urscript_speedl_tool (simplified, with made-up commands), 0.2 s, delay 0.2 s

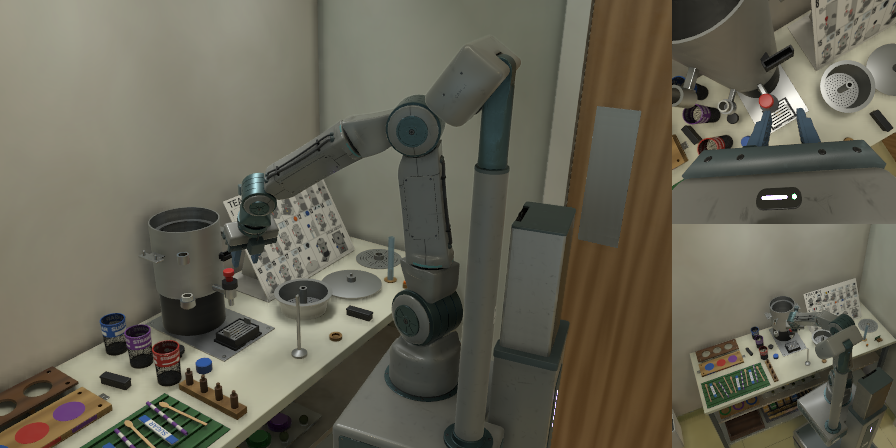R -213 624 1324, -24 86 45, 89 0 46, 35. Base. Camera 842, 0 38 93, 100 1 0

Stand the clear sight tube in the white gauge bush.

speedl(in_tool([0.032, 0.225, 0.026, 0.05, -0.27, -0.09]), a=5)
rq_move(173)
set_base([0.000, 0.000, 0.00])
